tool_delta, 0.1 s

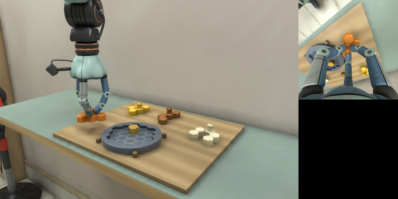R -160 226 640, -1 100 0, 14 0 99, 11, tips 0 -16 146, 11 6 146, -10 6 146. Camera 303, 0 30 95, 100 1 0

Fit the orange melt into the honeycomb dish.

R491495489500500481489t500512494i483491490m516491490
